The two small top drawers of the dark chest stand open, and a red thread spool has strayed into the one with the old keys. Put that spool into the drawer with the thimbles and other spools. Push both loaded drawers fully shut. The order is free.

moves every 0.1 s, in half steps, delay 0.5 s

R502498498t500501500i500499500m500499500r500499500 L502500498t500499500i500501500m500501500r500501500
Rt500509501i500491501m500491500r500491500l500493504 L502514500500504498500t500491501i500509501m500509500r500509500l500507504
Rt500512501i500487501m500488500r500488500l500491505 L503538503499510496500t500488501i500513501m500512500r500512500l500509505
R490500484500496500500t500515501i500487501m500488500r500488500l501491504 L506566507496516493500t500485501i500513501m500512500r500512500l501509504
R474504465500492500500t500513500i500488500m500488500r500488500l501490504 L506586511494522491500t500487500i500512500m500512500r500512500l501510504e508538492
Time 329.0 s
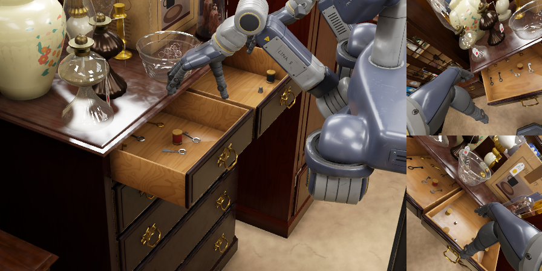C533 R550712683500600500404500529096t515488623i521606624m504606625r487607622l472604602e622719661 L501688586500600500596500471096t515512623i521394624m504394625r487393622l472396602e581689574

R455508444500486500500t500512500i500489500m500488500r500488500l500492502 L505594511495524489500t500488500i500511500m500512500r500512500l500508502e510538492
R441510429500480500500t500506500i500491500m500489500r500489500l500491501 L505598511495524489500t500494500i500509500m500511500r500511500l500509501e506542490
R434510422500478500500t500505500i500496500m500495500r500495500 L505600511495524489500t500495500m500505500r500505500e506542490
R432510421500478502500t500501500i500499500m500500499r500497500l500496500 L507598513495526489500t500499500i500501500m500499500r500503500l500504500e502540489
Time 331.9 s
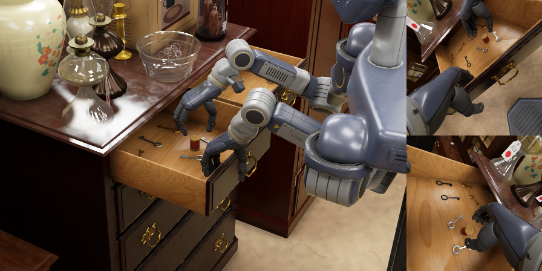C533 R499747634500600500402500478051t515514624i521580625m504580626r488580622l472582609e590733657 L520744582513599490579483441051t515486624i522420626m504421625r488420622l472418609e601720556

R494530501e507510494 Lm501502499
R496538501t500505500i500495500m500495500r500495500l500495500
R498538502t500507500i500492500m500493500r500492500l500493500
R502534500t500511500i500489500m500489500r500488500l500488500
R502526498t500510500i500489500m500490500r500492500l500490500 Lm500501499
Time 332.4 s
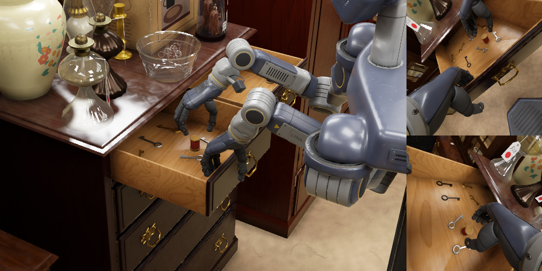C533 R500746634500600500402500478051t515514624i521580625m504580626r488580622l472582609e590733657 L520744582513599490579483441050t515486624i521420626m504422626r488420622l472418609e601720556

R501514496t500505500i500495500m500495500r500494500l500495500
Rt500500499i500500499m500501500r500495500l500496500 Lm500501500
Rt500505498i500499499m500500499
Rt501510498i500496499m500499499 Lm499501500
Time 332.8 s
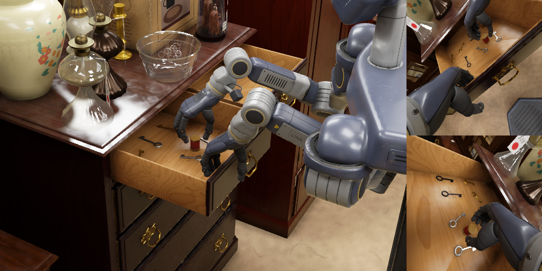C533 R498754635500600500402500478037t515520624i521572625m504572625r488573622l472575609e592736655 L520744582513599490579483441050t515486624i521420626m505421625r488420622l472418609e601720556

Rt501510498m500497499
Ri499494499m500496499l500499500 Li500509498
R503492497t500505499i499495499r500499500l500498500 Lm500501500
R503470497 L505498495
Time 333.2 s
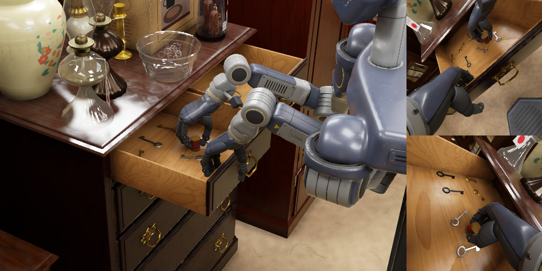C533 R498758635500600500402500478024t515526624i521565625m504565625r488563622l472565609e593738653 L520744582513599490579483441051t515486624i521420626m505421625r488420622l472418609e601720556

R503442497 Li500509499
R512416491i500496499e479458535
R524398487 Lm500500501
R531394493
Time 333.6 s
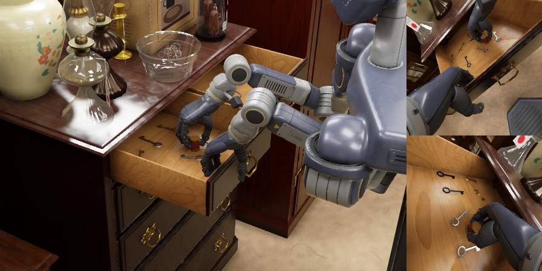C533 R498758635500600500402500478022t515528624i521565625m504565625r488560622l472563609e593738653 L520744582513599490579483441051t515486624i521420625m504421625r488420622l472418609e601720556

R538400506500502500500t500508498i500495499
R547424535500514500500t500510498
R555452564500526500500i500494498e545480517
R559478583500532498500t501511497i500493498m501495499r500498500l500499500e561494505 L505498497i499510499m501501499
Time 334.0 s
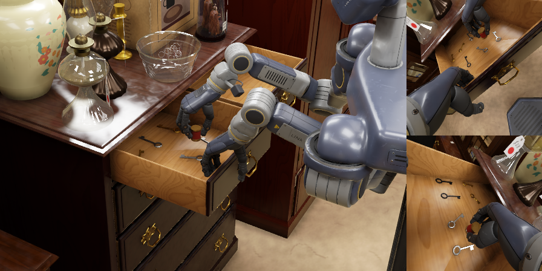C533 R499747634500600500402500478022t515527624i521564625m504565625r488560622l472561609e591733658 L520744582514599490579483441051t515486624i521420625m504421625r488420622l472418609e601720556

R557492592500532498500e563504497
R555498592500530500500e559508491
R557500592502530500500 Li500511500
R557498592502530500500
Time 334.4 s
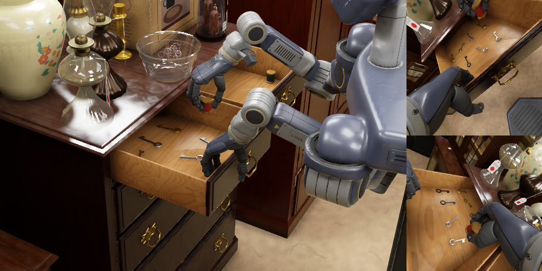C533 R507727637499600500402499483022t515528624i521564625m504565625r488559622l472561609e590723664 L520744582514599490579483441051t515486624i521420625m504420626r488420622l472418609e601720556

R557498592500530500500
R555498594500530500500e541496491 Li500511499
R555500592502530500500 Lm499501500
R552510589502532500500
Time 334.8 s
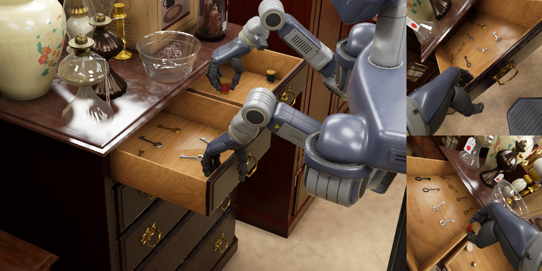C533 R519724657499600499400499506021t515528624i522564625m504565626r488558622l472560609e603724664 L520744582513599490579483441051t515486624i520420625m504420625r488420622l472418609e601720556

R547526584502532500500
R531556565502522500500 Li500511498m500501500
R514582544e511536467
R499596525e506542462
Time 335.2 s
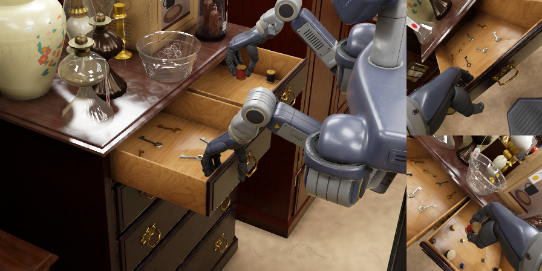C533 R531724678499600499404500529021t515528624i522564625m504565626r488558622l472560609e613724662 L520744582513599490579483441051t515486624i521420626m505420625r488420622l472418609e601720556

R492596510e498544462
R492580502 Lm500499500
R494558499
R498540498 Li501510499
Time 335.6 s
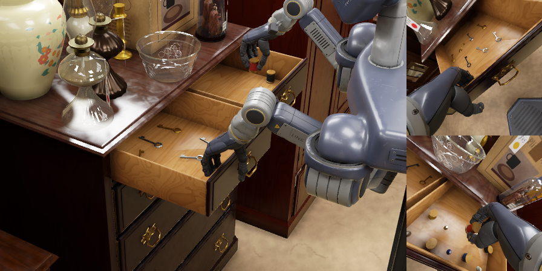C533 R541731697500600500413500549021t515528624i522564625m504565626r488558622l472560609e618728657 L520744582513599490579483441051t515486624i521420626m504421625r488420622l472418609e601720556

R499526496
hold
R502500498
Rt502511498m500494498
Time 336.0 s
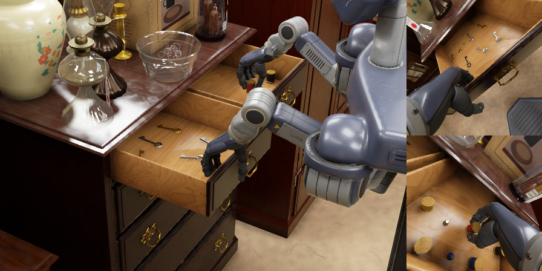C533 R540751701500600500413500549021t515528624i522564625m504565626r488558622l472560609e618737649 L520744582513599490579483441050t515486624i521421625m504421625r488420622l472418609e601720556

Li499510498
Rt501508498i499495499m500496498
Rt500503499i500498500m500499500
Rt499499500i500501500m500501500r500501500l500501500
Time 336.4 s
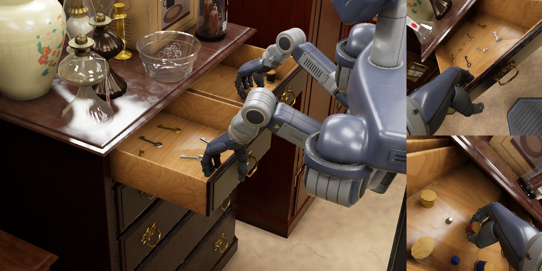C533 R539758701500600500413500549021t515528624i522564625m504565626r488558622l472560609e618740646 L520744582513599490579483442051t515486624i522421625m504420625r488420622l472418609e601720556

Rt499498500i500502500m500503500r500503500l500503500 Li500510499
Rt499497500i500504500m500504500r500504500l500504500
Rt500496500i500504500m500505500r500505500l500505500
Rt500498500i500504500m500504500r500510500l500510500
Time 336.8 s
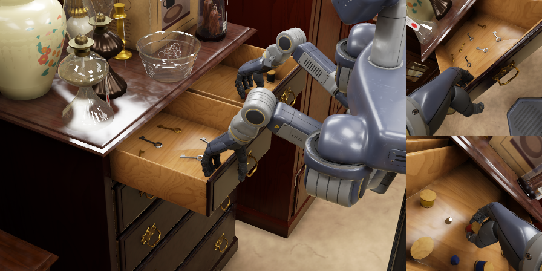C533 R539758701500600500413500549021t516528624i522564625m504564625r488558622l472560609e618740646 L520744582513599490579483442051t515486624i521421625m504420625r488420622l472418609e601720556

Rt500499500r500510500l500509500
hold
Ri499501500
hold
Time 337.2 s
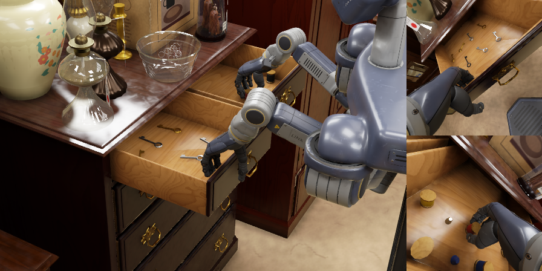C533 R539758701500600500413500549027t515525624i522566626m504567626r488560622l472563609e618740646 L520744582513599490579483441051t515486624i521421625m504420625r488420622l472418609e601720556

Le486524493
Le468550483
Li499510499e458558478
L503498497i499510500e456556477
